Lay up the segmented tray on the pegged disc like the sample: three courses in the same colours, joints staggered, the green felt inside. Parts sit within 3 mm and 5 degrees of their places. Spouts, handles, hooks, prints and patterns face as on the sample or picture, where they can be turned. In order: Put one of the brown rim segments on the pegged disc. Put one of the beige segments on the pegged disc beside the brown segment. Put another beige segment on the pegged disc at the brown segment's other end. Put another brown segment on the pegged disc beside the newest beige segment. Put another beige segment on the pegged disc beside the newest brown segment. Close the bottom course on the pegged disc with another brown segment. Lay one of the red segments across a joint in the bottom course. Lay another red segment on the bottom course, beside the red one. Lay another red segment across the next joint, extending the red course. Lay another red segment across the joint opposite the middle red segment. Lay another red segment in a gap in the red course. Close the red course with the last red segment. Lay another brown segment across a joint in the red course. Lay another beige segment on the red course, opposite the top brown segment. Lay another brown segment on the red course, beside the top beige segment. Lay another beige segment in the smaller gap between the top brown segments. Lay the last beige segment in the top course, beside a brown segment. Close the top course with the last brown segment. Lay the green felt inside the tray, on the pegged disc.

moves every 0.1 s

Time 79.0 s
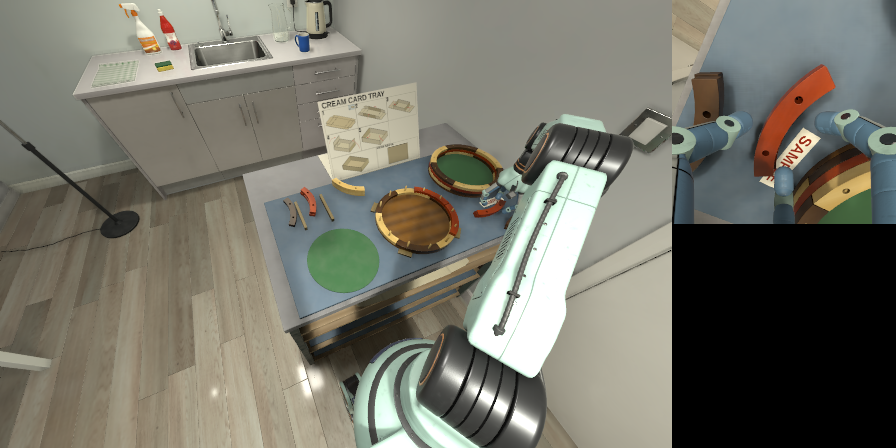C553 R642660393500600500456500590059t500462647i532519646m467519647e595565329 E478553

hold
hold
R499506500500498500500t500505500i496498500m505498500
R498512501501497500500
R499513501t500505500i496498500m504498500
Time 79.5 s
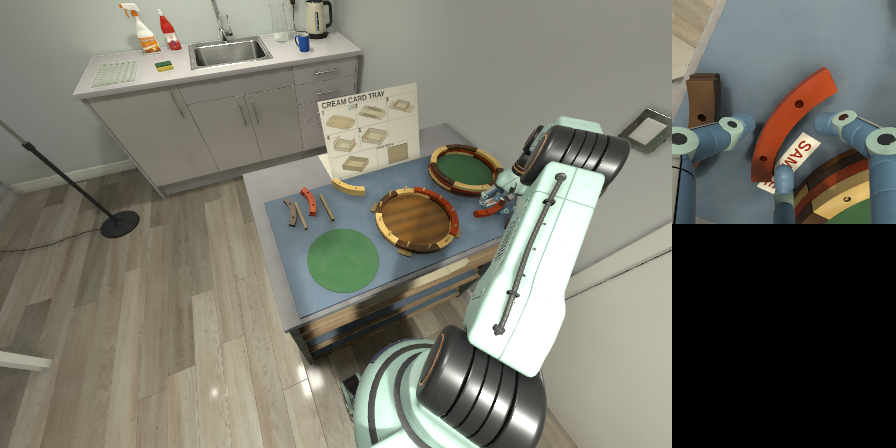C553 R642663394500600500454500589053t500466647i530517646m470517647e595567329 E478553

R500509500500499499500i497498500m503498499
R500506499t500501500i501500500m501499500
R500503499500500500500i500499500
hold
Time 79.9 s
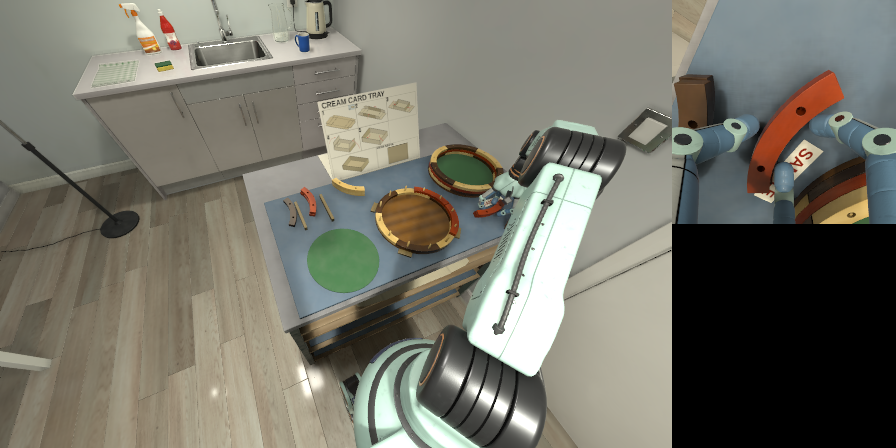C553 R642665393500600500453500588049t500468647i528516646m473516647e595568330 E478553

Ri499500500
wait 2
Rt500505500i492495500m504497500
hold
Rt500505500i496498500m505497500
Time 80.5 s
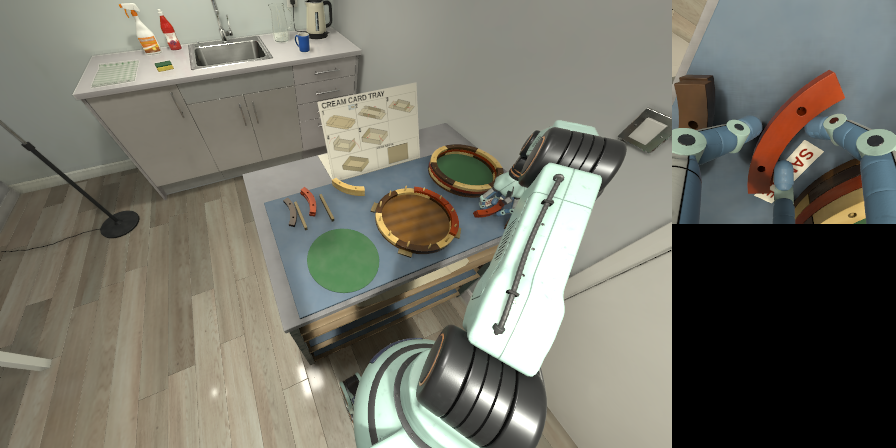C553 R642666393500600500453500588040t500472647i523513646m475514647e595568330 E478553

Rt500505500i497498500m505498500
Rt500505500m504498500
Rt500502499i497498499m502499499
R500497499
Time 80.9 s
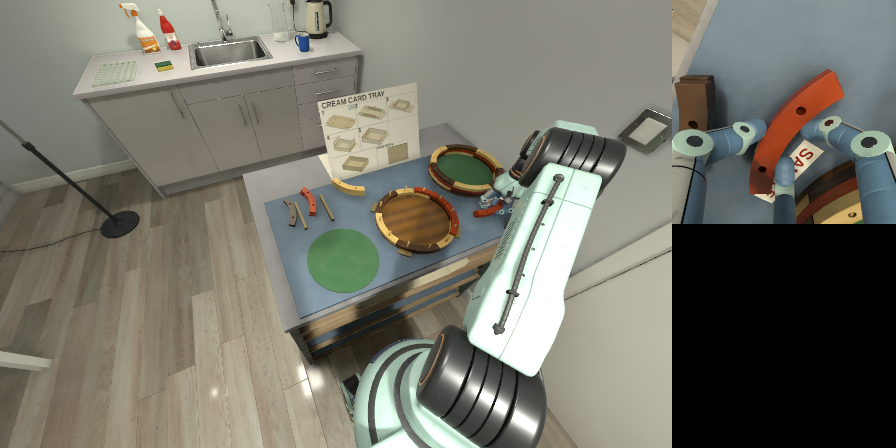C553 R642665393500600500453500588034t500475647i521513647m479513647e595568330 E478553

R500491499
R495482497t500502499i498498499m502498499
R486474492
R472473484500501500500
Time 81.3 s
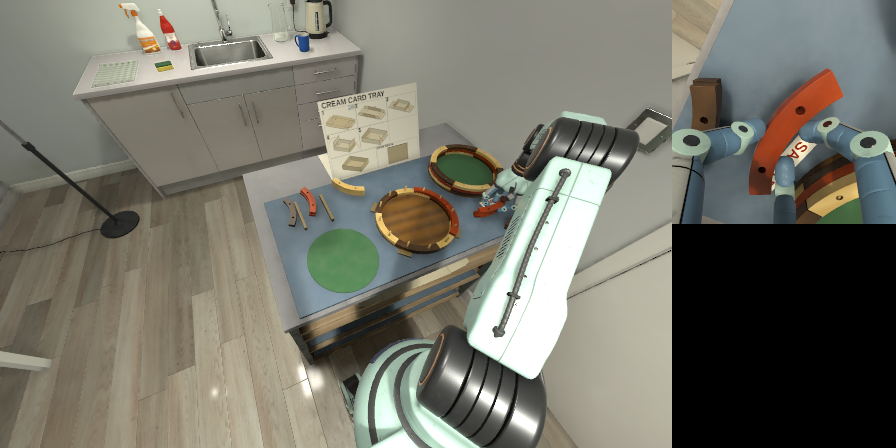C553 R640660392500600500453500588032t500474646i519512646m480513646e592561327 E478553

R458479475500502500500
R448487470499502500500
R446494468499502500500
R447498469499502501500
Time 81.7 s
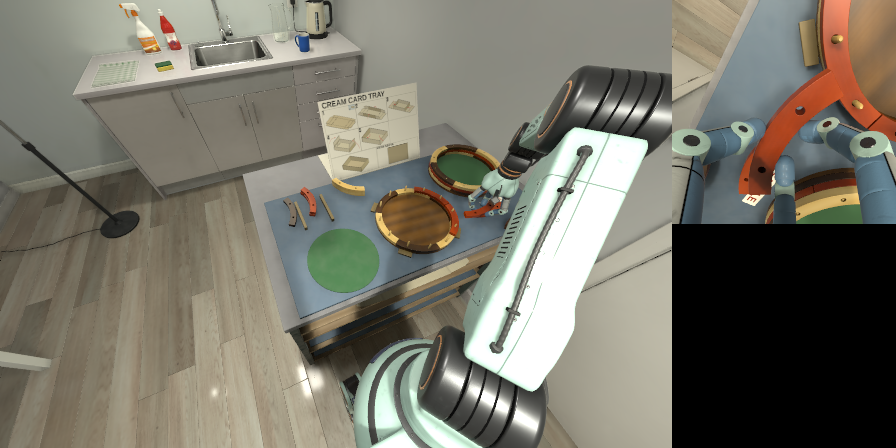C553 R618652379501600501456500590032t500474646i519512646m480512646e579540320 E478553

R446499469499502501500
R446500468499503501500
R445500467
R450501470500502500500
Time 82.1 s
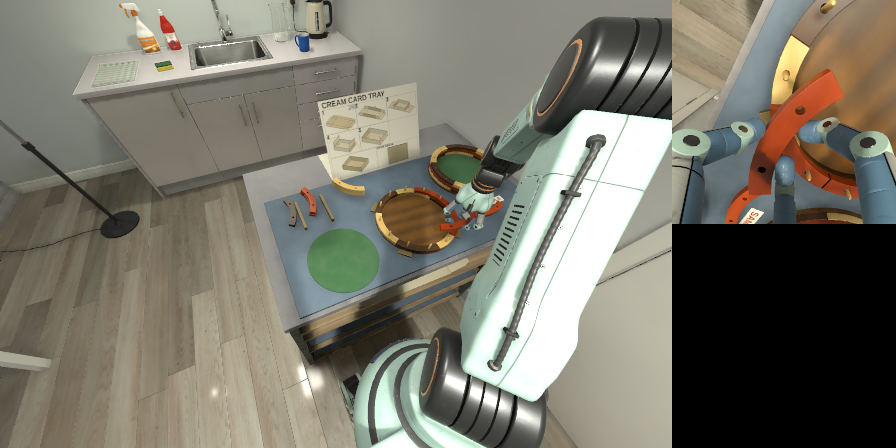C553 R595652365500600501459500591032t500474646i519512646m480512646e567528311 E478553

R457502475500502500500
R468503481
R480504488499501501500
R490504494
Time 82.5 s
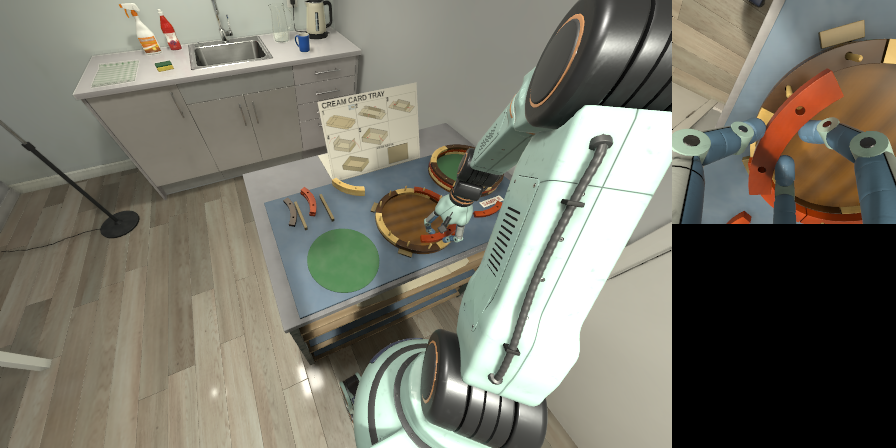C553 R580654357501600501461499592032t500474646i519512646m480512646e560523307 E478553

hold
hold
hold
R504502499
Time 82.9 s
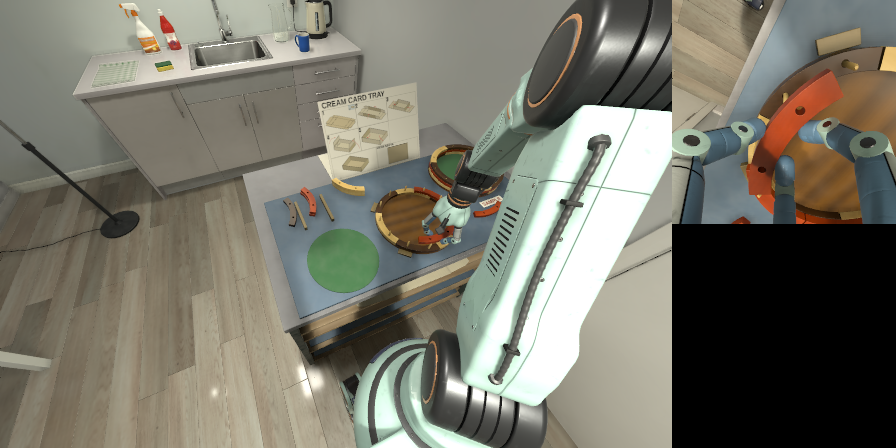C553 R579654356500600500461500592032t500474646i519512646m480512646e559524307 E478553

R507505499499501500500
R507505499499502500500
R505504499
R503503499
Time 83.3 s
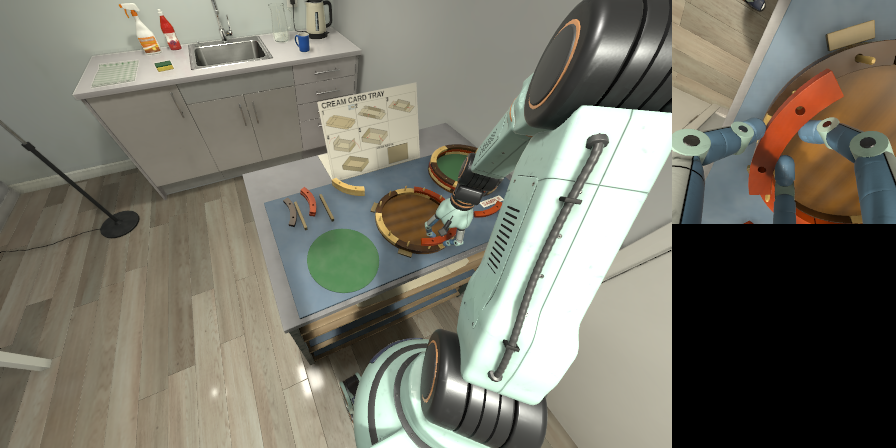C553 R582656355500600499463500593032t500474646i519512646m480512646e561525308 E478553

R501504500
R500505500
R500506500
R499509499
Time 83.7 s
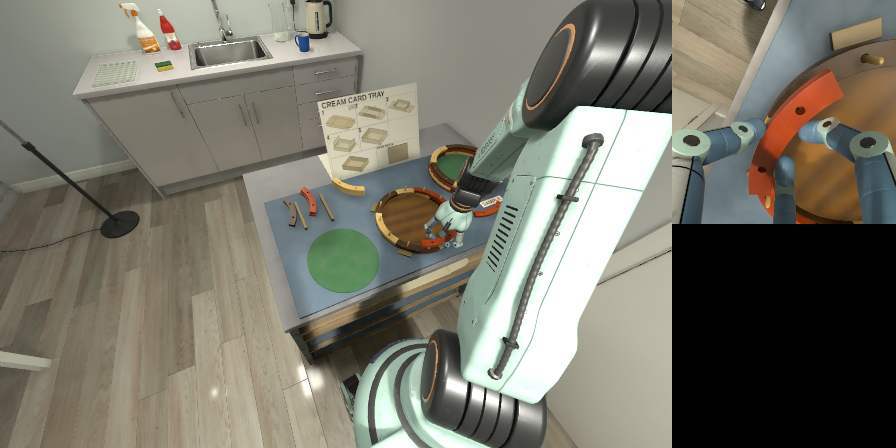C553 R582659355500600500463500593032t500474646i519512646m480512646e562526310 E478553

R499511499
R500512500
R501511500
R501507500
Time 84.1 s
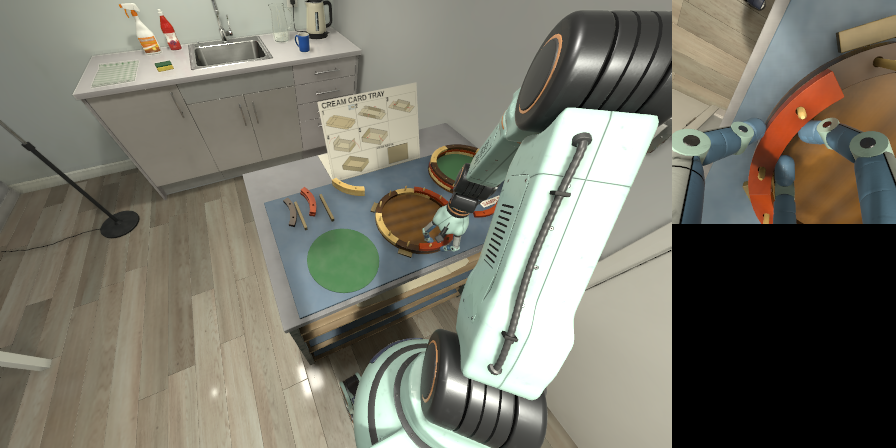C553 R582663355500600499463501593031t500474646i519512646m480512646e563528313 E478553

hold
hold
Rm500499500
R500498500t500499500i503501500m497501500
R500494500t500493500i509504501m491504501
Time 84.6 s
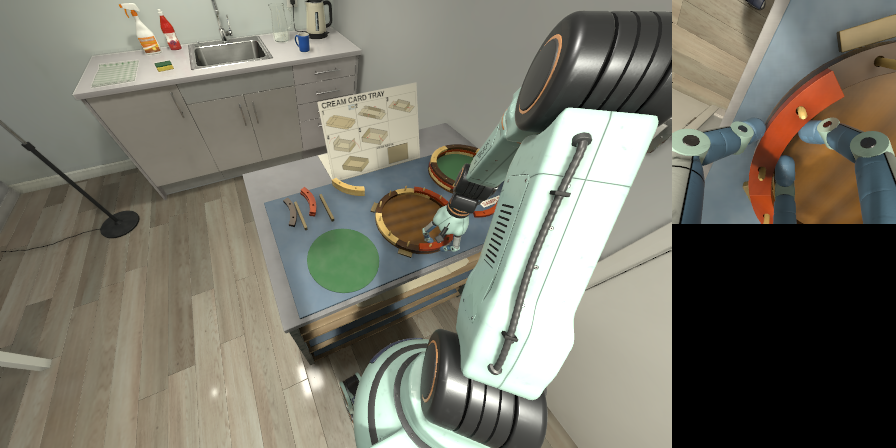C553 R582663355500600499463500593033t500473646i520512646m480513646e563529313 E478553

R500488500t500489500i513507501m488506501
R500476500i511506501m489505501
R503466502t500494500
R520471513500499500500
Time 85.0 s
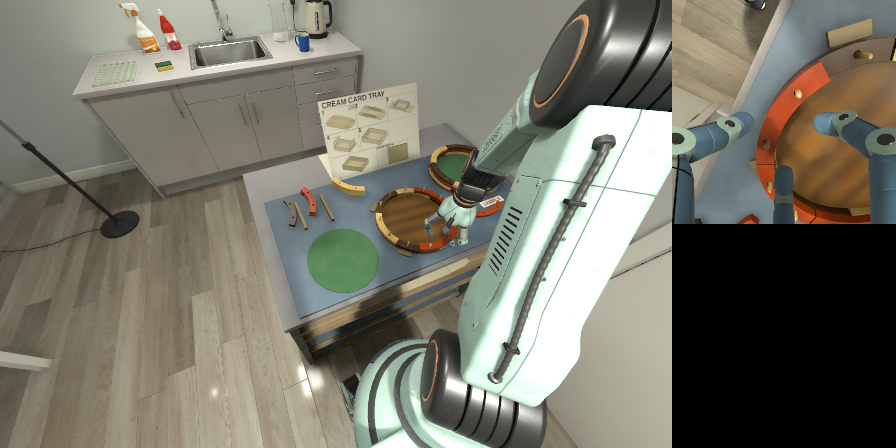C553 R583654356500600500463500593057t500463646i531518647m468518647e561524307 E478553

R538482525500498500500m499501500
R549492533500497501500
R552497534500497500500i501500500
R551500533500498500500
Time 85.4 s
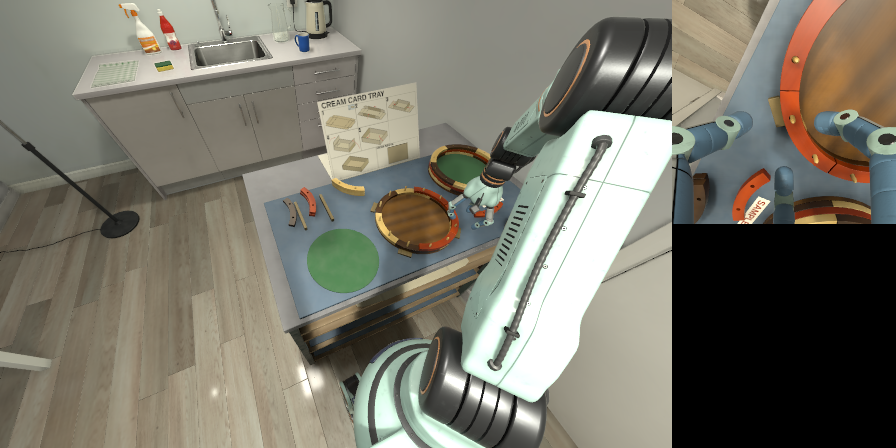C553 R605648370499600499459500591059t500462646i532519647m468519647e570530312 E478553

R550501533501498500500
R551502533501497499500
R550504533501497499500
R549510533501497499500
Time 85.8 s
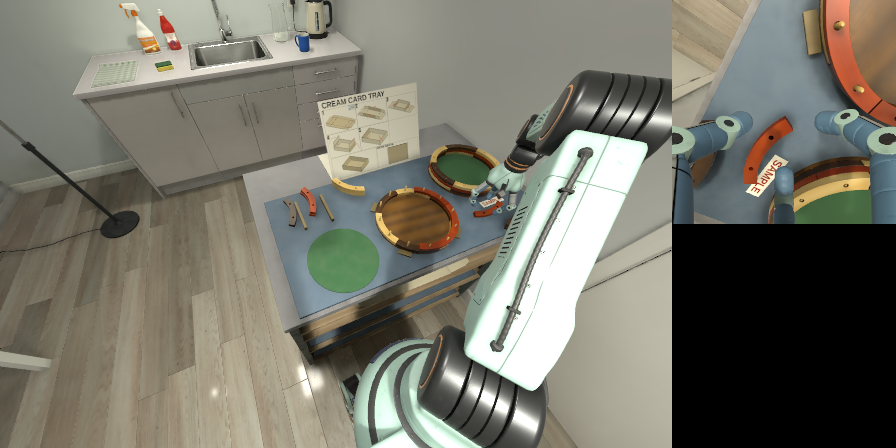C553 R627649385499600499455500589059t500462646i533519647m468519647e583544321 E478553

R547516531501497499500
R536524524
R523528515
R511524508
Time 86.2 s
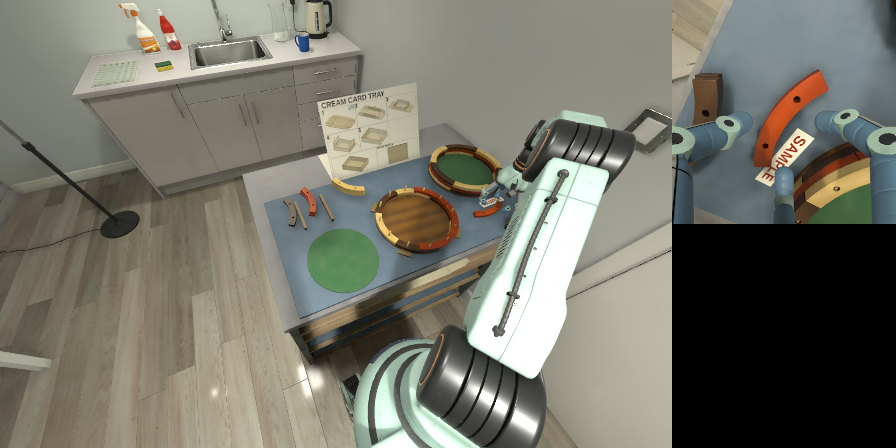C553 R641660393500600499453500588059t500462646i533519647m468519647e593564329 E478553

R504516503501499500500
R500508501
hold
hold
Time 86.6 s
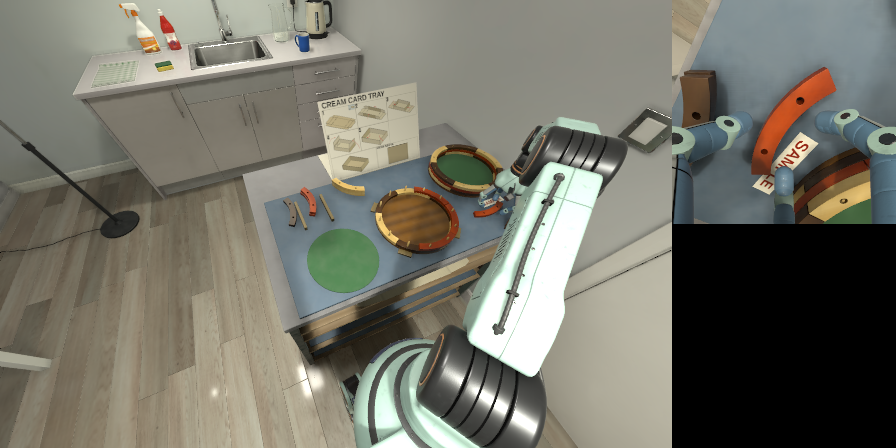C553 R641662394499600500452500588059t500462646i533519647m468519647e595567330 E478553

R500500500
R500501500t500504500i495498500m505497500
R500507501500502499500
R500514502499503499500t500504500i496498500
R499515501i497498499m503498499
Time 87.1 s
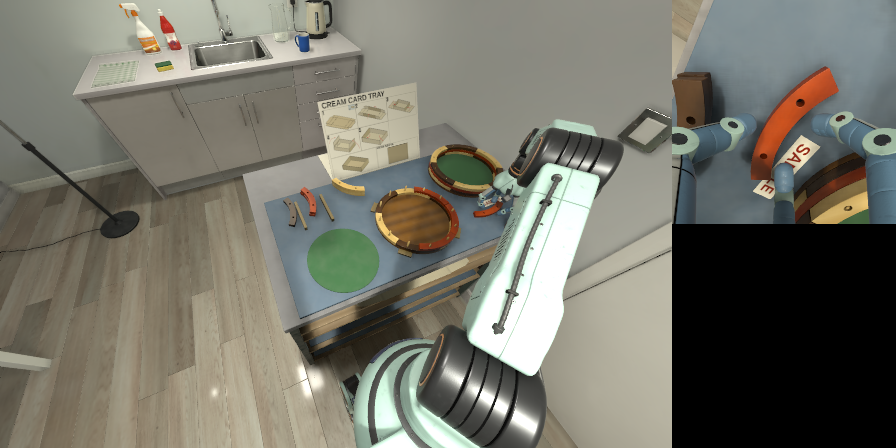C553 R642665395500600500455500589051t500466646i528517647m472516647e595569331 E478553

R500511500t500502500i497498499m503498499
R500506499
R501502499i501500500m499501500
Ri502501501
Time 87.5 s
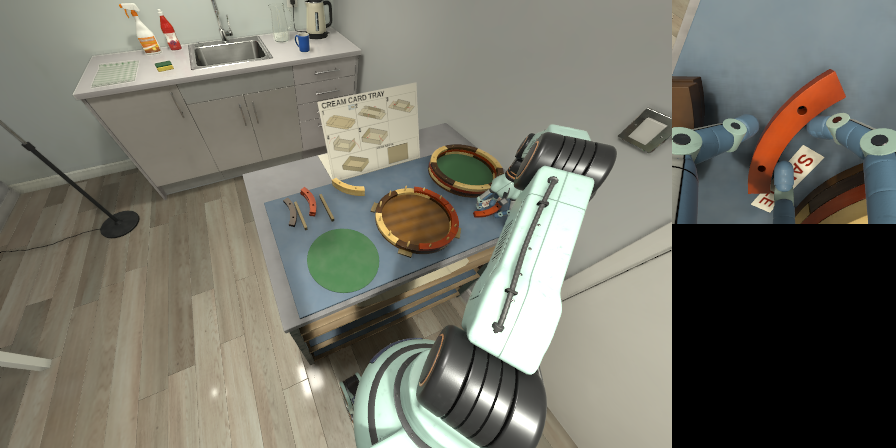C553 R642669394500600499455501589046t500468646i526515646m474515646e595571331 E478553

hold
hold
Rt500510500i496497500m508495500
hold
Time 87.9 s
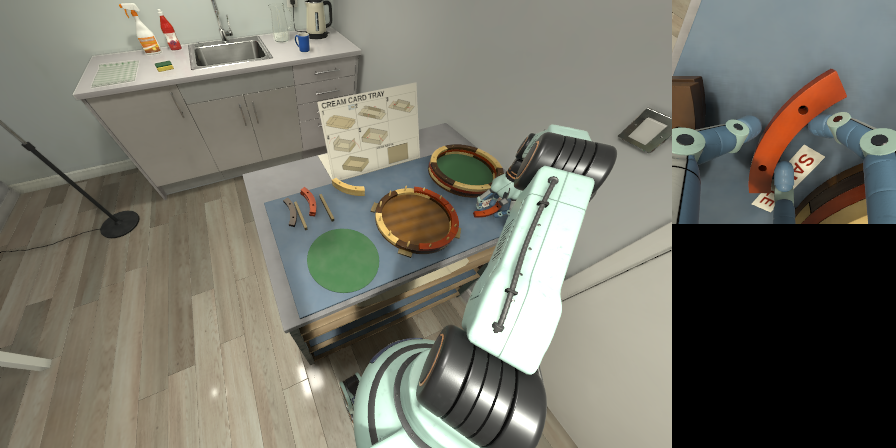C553 R642669394500600499455501589041t500473646i526515647m476514646e595571331 E478553

Rt500504500i495497500m504498500
Ri495498500m503498500
Ri495497500
Rt500503499i498498499m502498499
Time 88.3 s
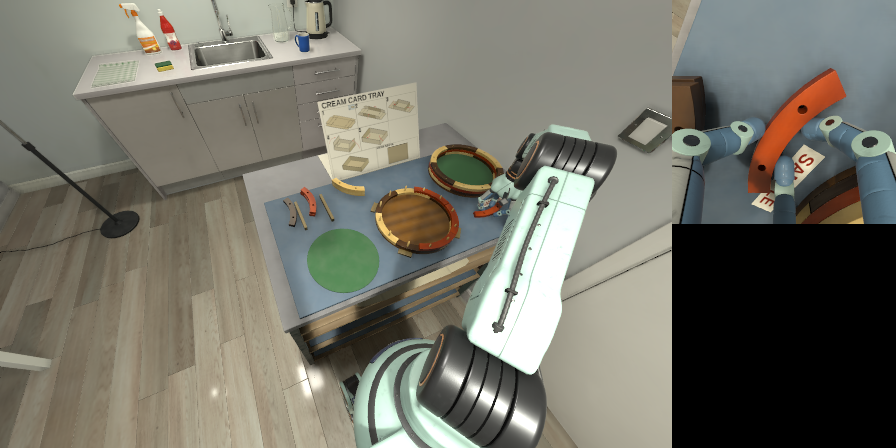C553 R642669394500600499455501589035t500474647i522513647m479512647e595571331 E478553

R500497500
R499491500t500504499i499499499m502499499
R495482500500503500500
R487471499500508500500
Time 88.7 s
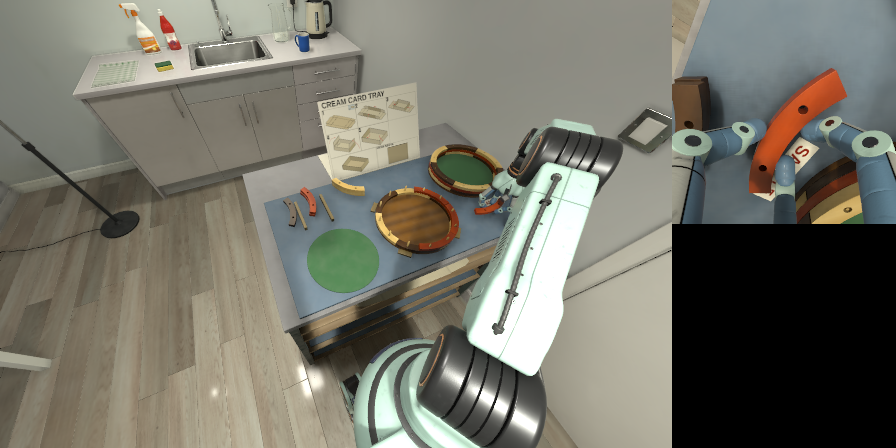C553 R640663394500600499458501591033t500475646i521513646m481513646e594568330 E478553

R473467499500517500500
R456473498500528500500
R444482498500536500500
R438490498499539500500
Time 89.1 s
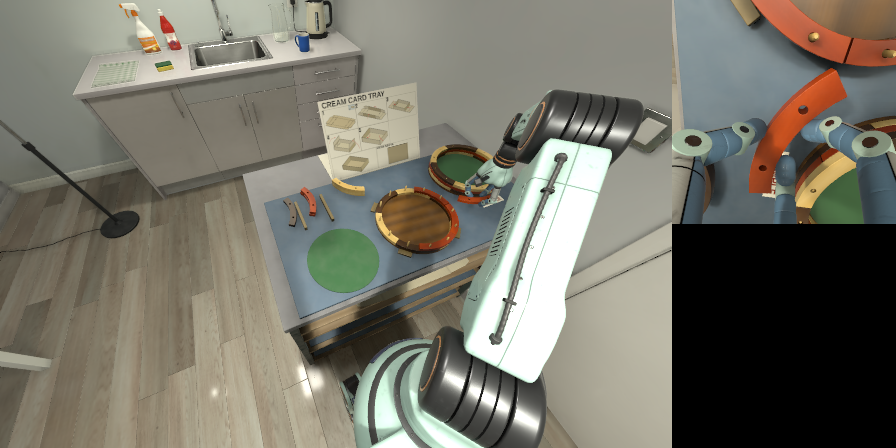C553 R620653393501600500501500600032t500475646i521513646m481513646e583552327 E478553

R436496497499540500500
R437499497500540500500
R438500497500540500500
R438500497499540501500
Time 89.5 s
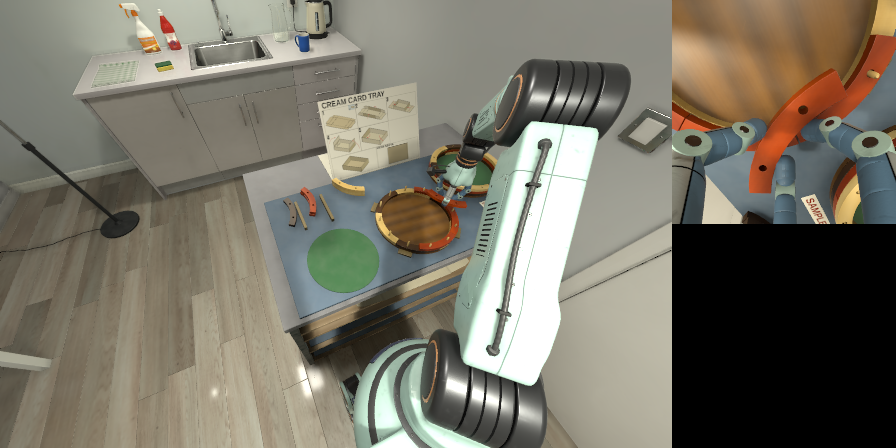C553 R592652392501600500558499582032t500475646i521513646m481513646e568542326 E478553

R438500497500540501500
R437500497500540500500
R436500497500541500500
R437501497500540500500
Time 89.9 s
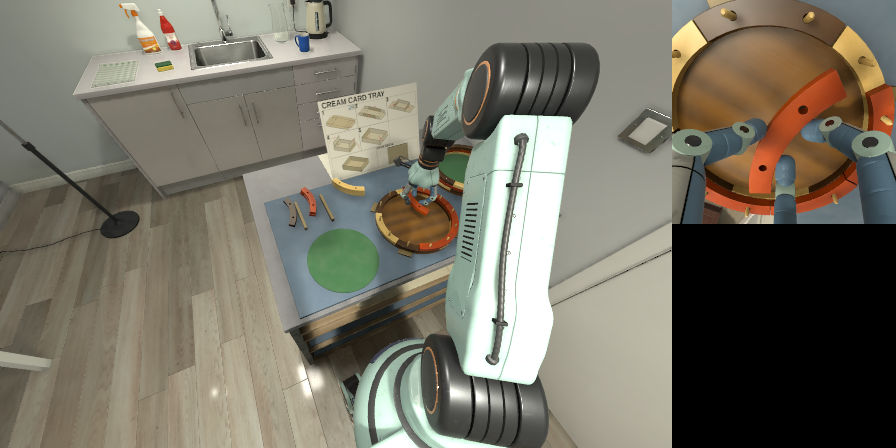C553 R568653391501600500591499541032t500475646i521513646m481513646e554537324 E478553

R443502497500537501500
R450502498500532501500
R464503498500524500500
R476504499500516500500
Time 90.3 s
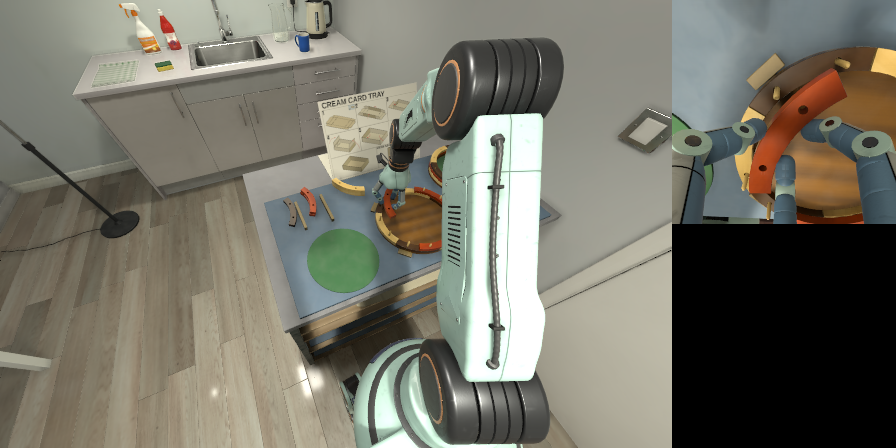C553 R545654390501600500600499493032t500475646i521513646m481513646e544536323 E478553

R488504500500509501500
R496502500
hold
hold
R498501498
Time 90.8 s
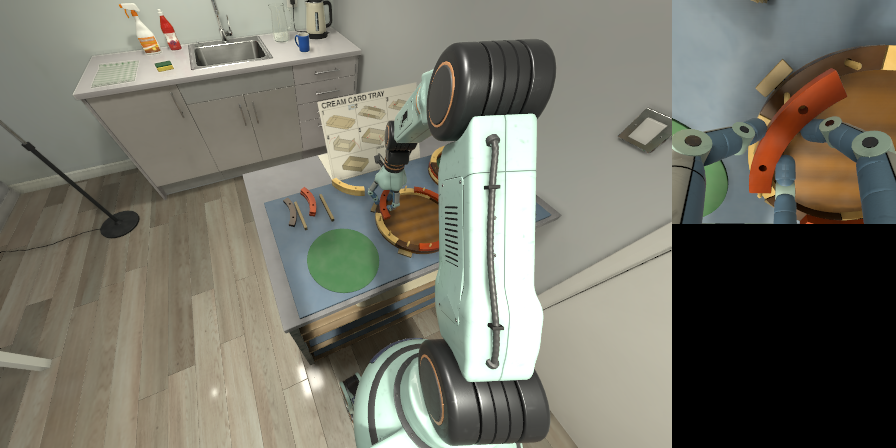C553 R543655390500600500599500488032t500475646i521513646m481513646e543537324 E478553

R495502495
R495502495
R496503496
R498504498
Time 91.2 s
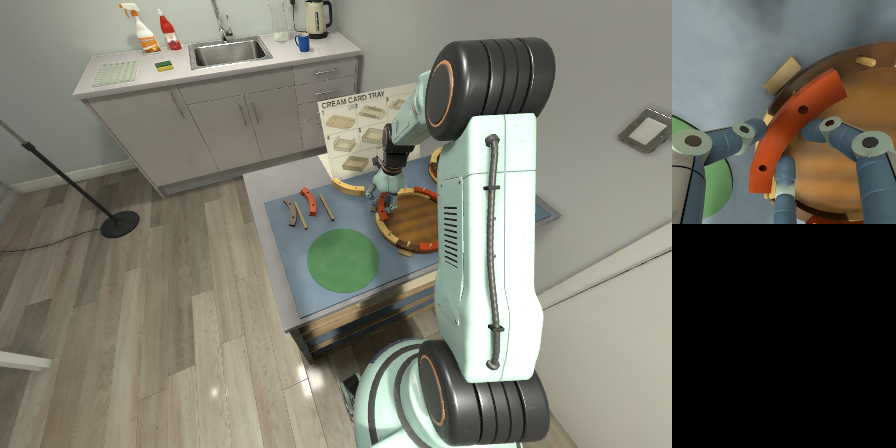C553 R541656388500600500599500488032t500475646i521513646m481513646e542536323 E478553

R500504500
R501504500
R500505500
R499509500
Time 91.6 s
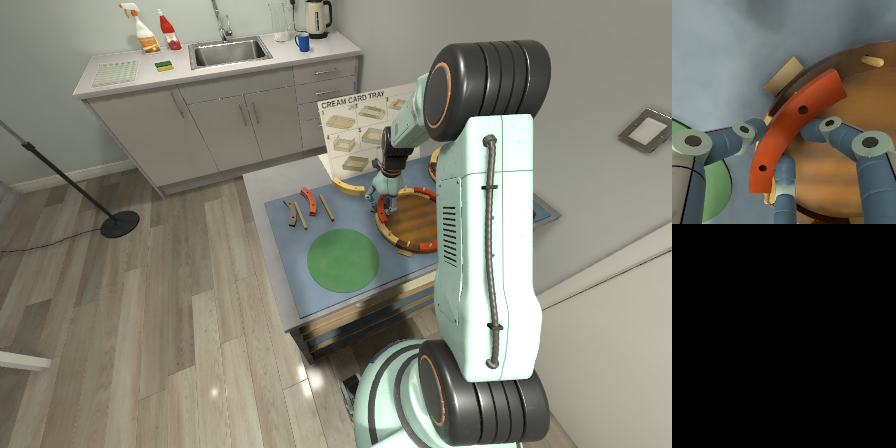C553 R541658388500600500599500488032t500475646i521513646m481513646e542537324 E478553

R499512500
R500512500
R500511500
R500507500
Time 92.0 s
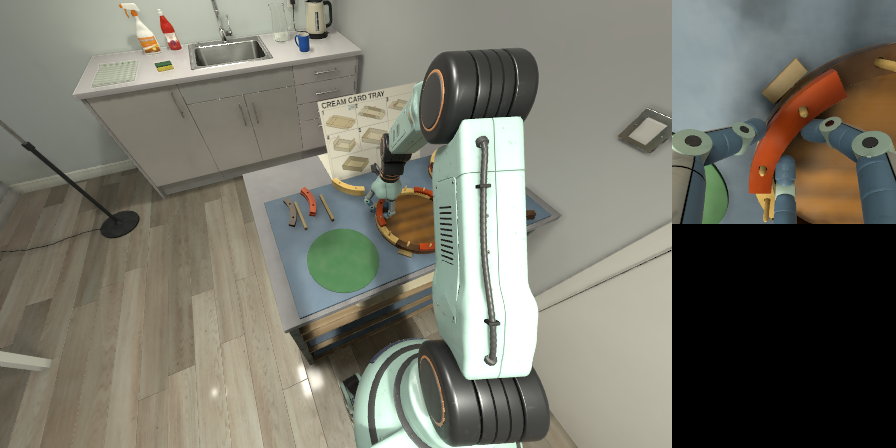C553 R540663388500600500599500488032t500475646i521513646m481513646e542540326 E478553

hold
hold
R500499500m500498500
R500498500t500499500i502500500m497500500
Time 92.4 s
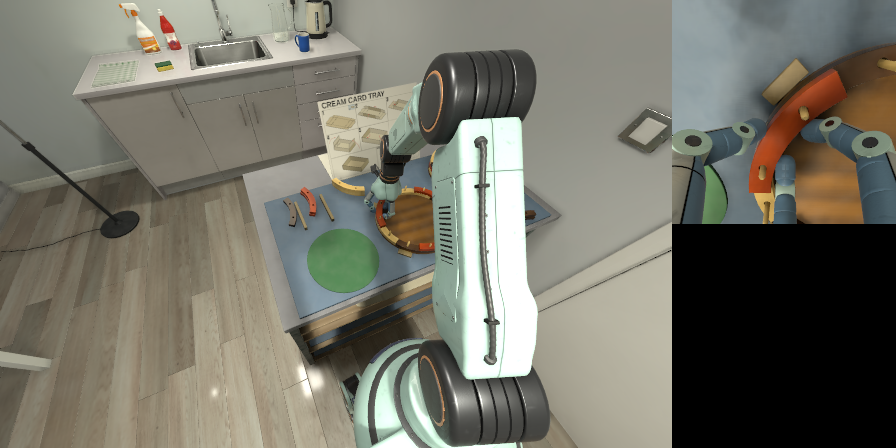C553 R540663388500600500599500488032t500475646i521513646m481513646e542540326 E478553

R500494500t500494500i507503500m492503500
R500487500t500490500i510505500m489505500
R499473501t500491500i509504500
R494464502500498500500
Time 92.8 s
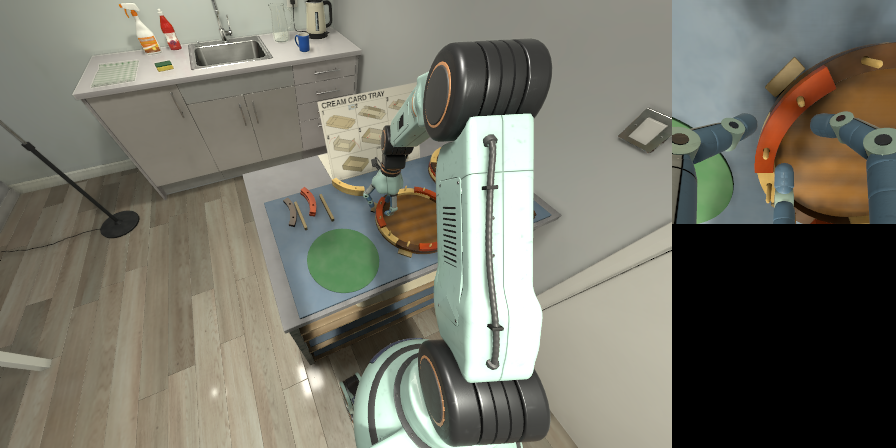C553 R540655388500600500599500488053t500465646i530517646m471517646e542537323 E478553

R474472508500493500500
R452484514499488500500
R441494517499486500500
R437498518500486501500
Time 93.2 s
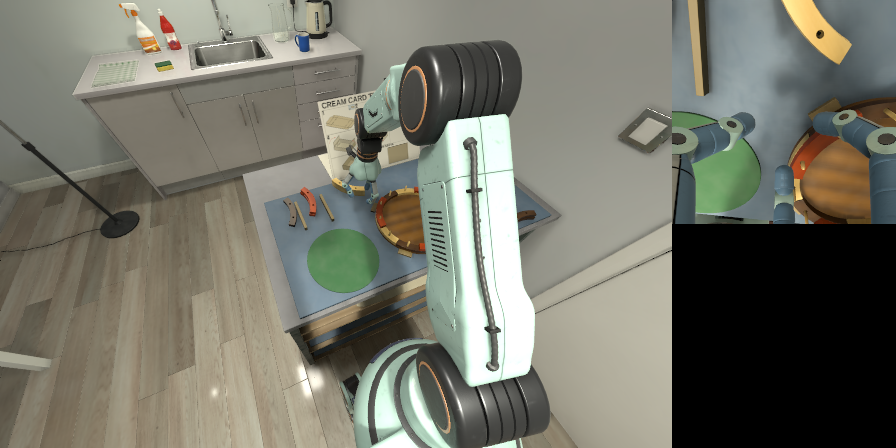C553 R520648394501600500600499506055t500464646i531518646m470518646e534537323 E478553

R437500518500485501500
R439501518500485501500
R440506517500486501500
R443511516501486501500
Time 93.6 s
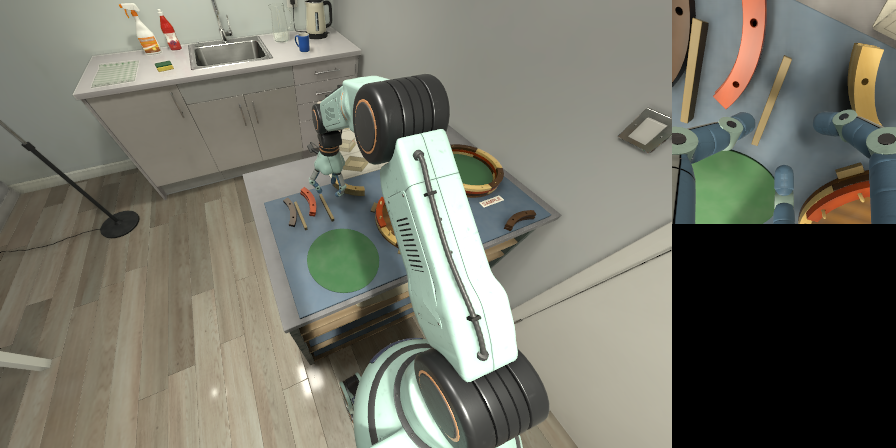C553 R492649402500600499596500528055t500464646i531518646m470518646e521548328 E478553

R452519514501488500500
R467524510500492500500
R482522505500496501500
R493516502
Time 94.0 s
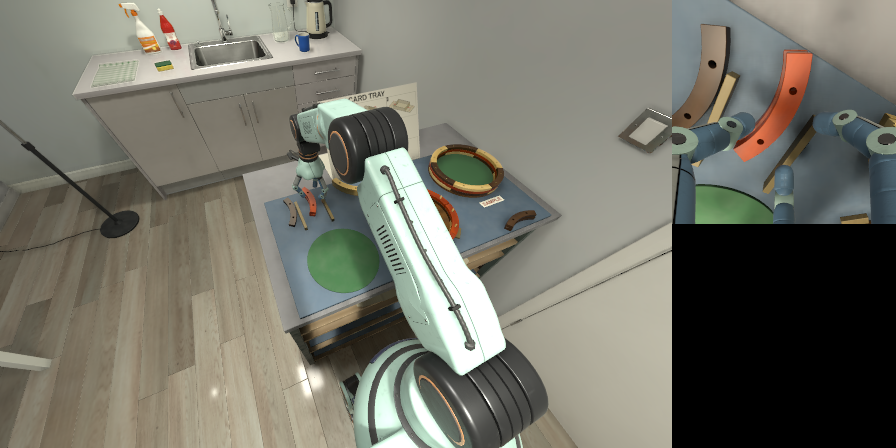C553 R480658405501600499593500538055t500464646i531518646m470518646e512561333 E478553

R499508500
hold
hold
R500508501t500505500i496498500m503498500
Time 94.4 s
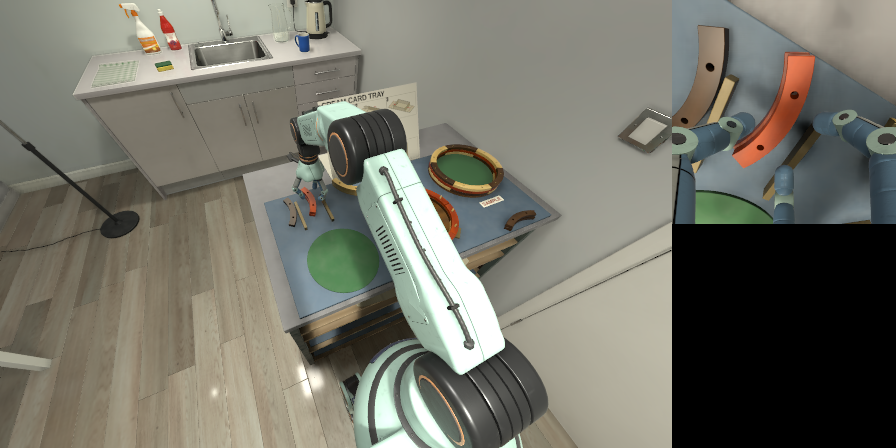C553 R479660405500600500593500537055t500464646i531518646m470518646e512562334 E478553

R500515501501500500500
R501516501
R500511500t500504500i496498500m503498500
R500506500m503498500
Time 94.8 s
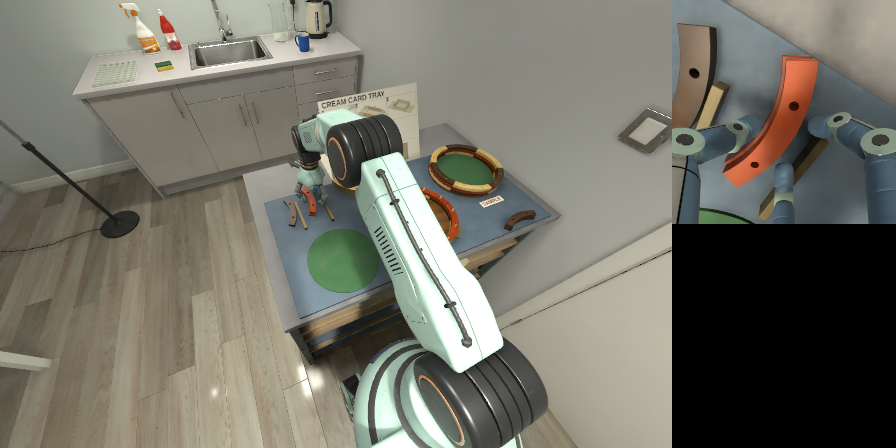C553 R479666406500600500593500538045t500471646i527515646m473515646e512565335 E478553

hold
R500501500t500502500i498499500m502499500
hold
Rt500502500i498499500m502499500
Rt500499500i500500501m500500501
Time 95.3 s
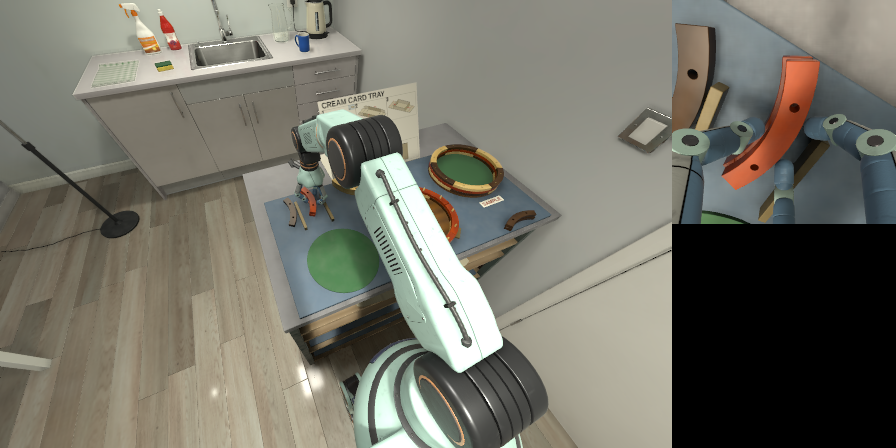C553 R479666406500600500593500538039t500473646i524514646m476514646e511565335 E478553

Rt500504500i496498500m503498500
Rm504498500
Rt500504500i495497500
Rt500504500i496497500m504498500
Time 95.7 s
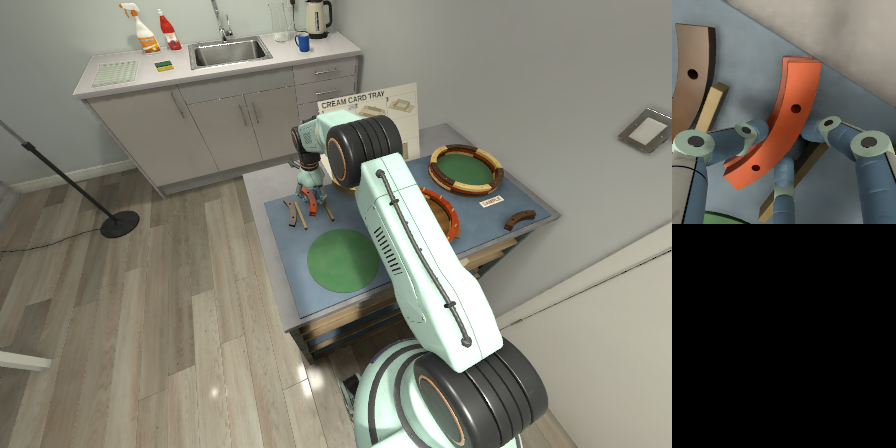C553 R479666406500600500593500538031t500477646i520512647m479512646e511565335 E478553

Rt500504500i496498500m504498500
Rt500501499i498499499m501499499
R500499500t500501499i498498499m501498499
R500495500
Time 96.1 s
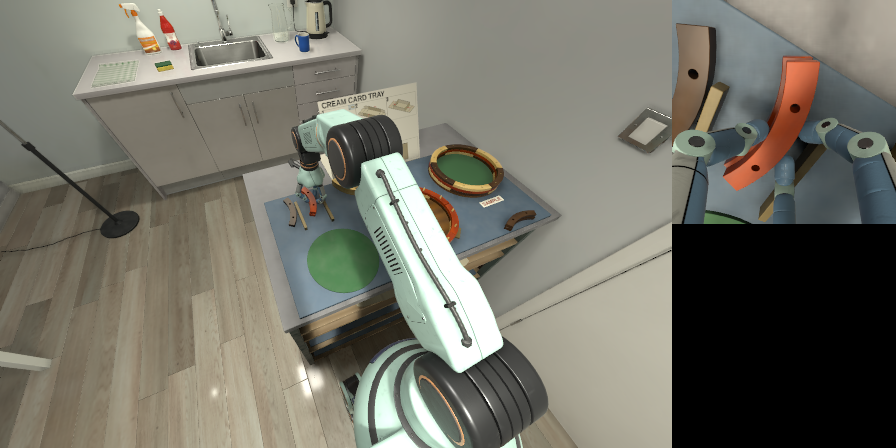C553 R479666406500600500593500538029t500477646i518511647m481511646e511565335 E478553

R501488500t500503499
R508479501500495501500
R518473503500489501500
R533475507500481500500
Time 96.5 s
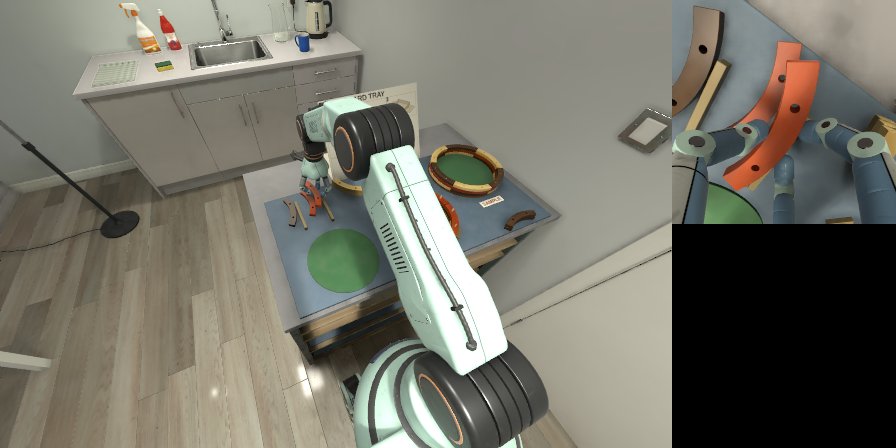C553 R485656406499600501588500548029t500477646i518511647m481511646e514560333 E478553

R547481509500472500500
R555488511500467500500
R558494511500466500500
R557498510500466500500
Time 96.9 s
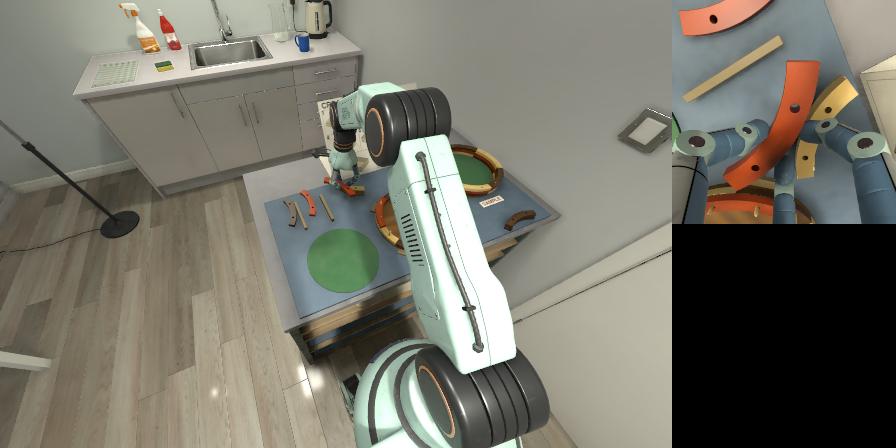C553 R509652411499600500555500584029t500477646i518511647m481511646e526554334 E478553

R557499511501466500500
R557500511501465499500
R557501510500465499500i499497499
R556501511500466500500
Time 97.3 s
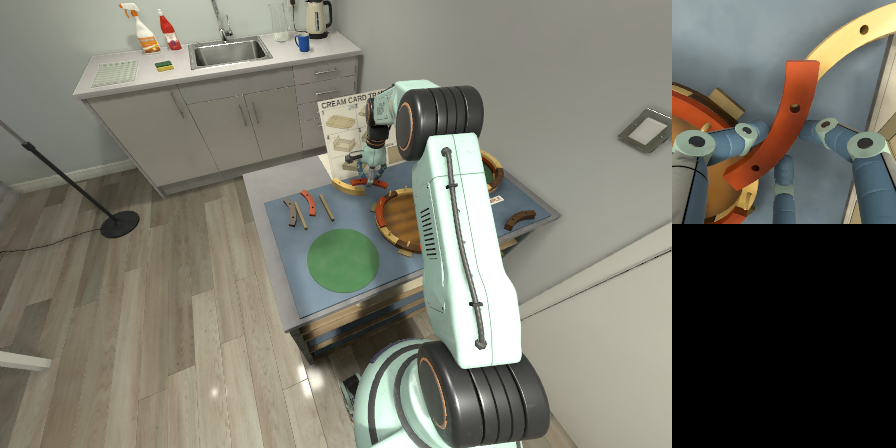C553 R535652416499600500505500600029t500477646i518511646m481511646e538554336 E478553

R556501511500467500500
R547503508500472499500
R539504507501476499500
R525504505501484500500
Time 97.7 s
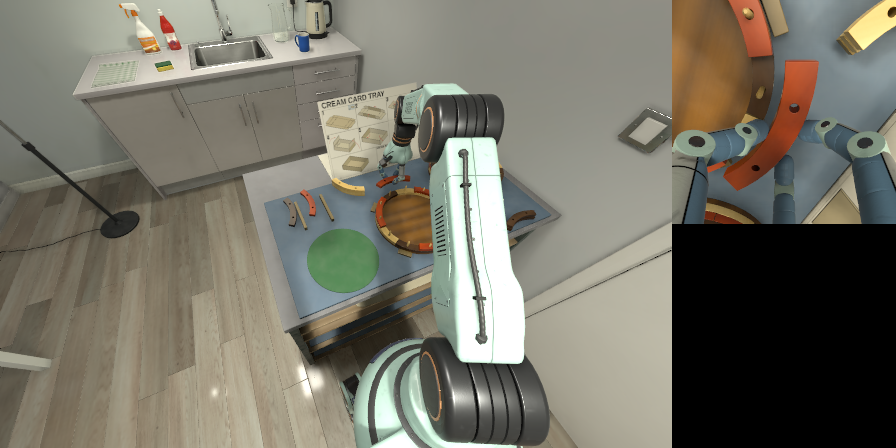C553 R552653419500600500469499595029t500477646i518511646m481511646e548558339 E478553

R515504503500491500500
R506502501500496499500
hold
R499500500
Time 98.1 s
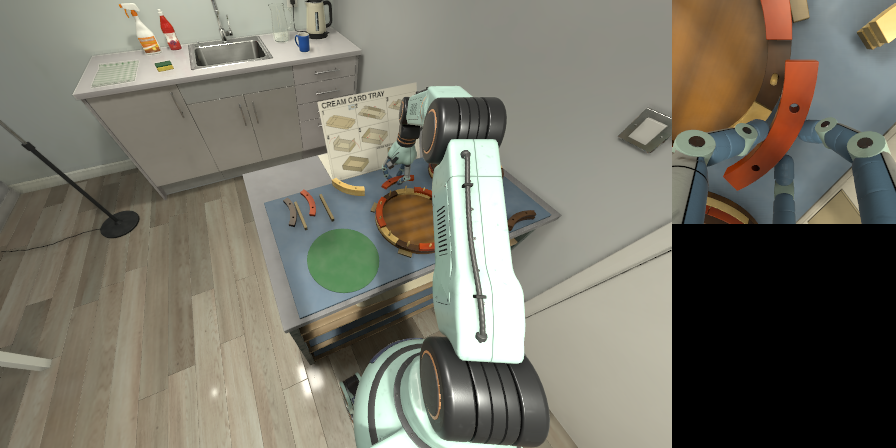C553 R556654420500600500461500592029t500477646i518511646m481511646e551559340 E478553

hold
R501500499
R502502493
R503503487500501500500
R503503487
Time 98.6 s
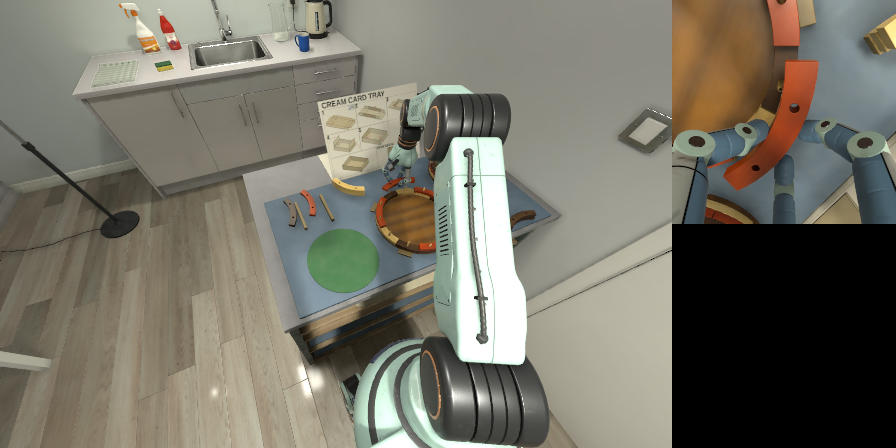C553 R557655418500600500461500592029t500477646i518511646m481511646e551556338 E478553

R502503491
R501504496
R501504499
R500505500
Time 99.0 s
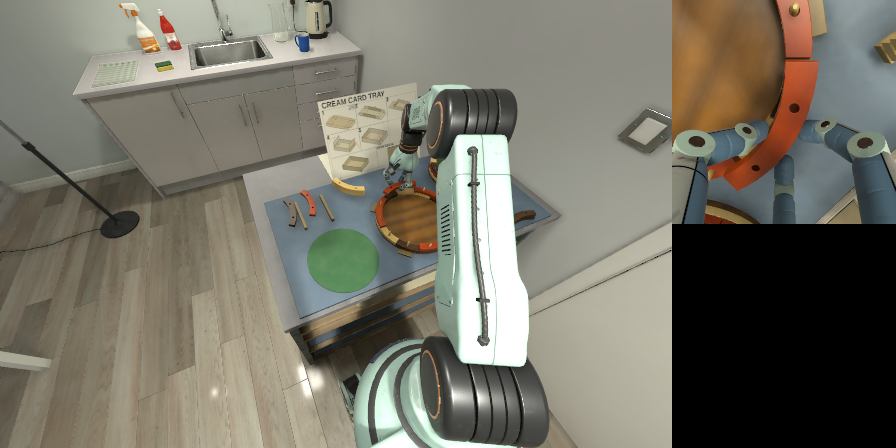C553 R558657414500600500462500592029t500477646i518511646m481511646e551555337 E478553

R500506500
R500509500
R500511500
R500512500
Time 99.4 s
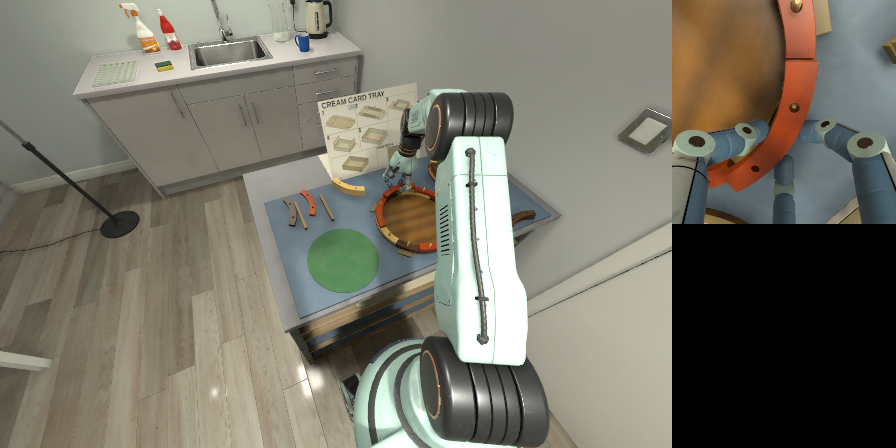C553 R558660415500600500462500592028t500477646i518511646m481511646e551557338 E478553

R500511500
R500507500
hold
hold
